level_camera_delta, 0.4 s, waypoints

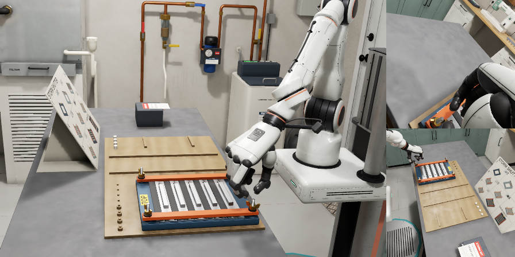R 182 560 1055, -1 100 0, -80 -1 -61, 10, tips 25 45 155, 25 89 157, 8 62 105, -14 57 94, -30 55 84. Base. Camera 645, 2 34 94, 100 -5 0

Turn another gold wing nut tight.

R503508498500506499499t499502500i500498500m500500501r500500500l500500500 B500500500
